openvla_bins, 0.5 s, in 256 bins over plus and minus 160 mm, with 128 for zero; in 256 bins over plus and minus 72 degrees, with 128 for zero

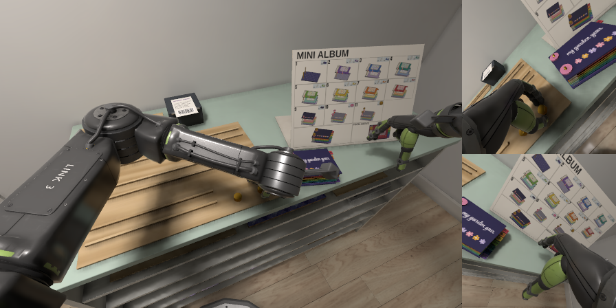R 412 -9 535, 1 70 72, -9 -72 69, 96, tips 15 -11 123, 24 104 125, 7 106 126, -10 40 66, -21 39 59. L 84 90 543, -2 68 73, 10 73 -68, 28, tips 15 -25 124, 24 -68 125, 6 -68 125, -10 -40 66, -21 -39 60. Base. Head 6 46. Camera 1275, 0 -70 -72

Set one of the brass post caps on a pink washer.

128 128 128 128 128 128 255 128 128 128 128 128 128 128 128 128 128 128 128 128 128 128 128 128 128 128 128 128 42 128 124 128 128 134 128 128 134 128 128 128 128 128 128 128 128 128 128 128 128
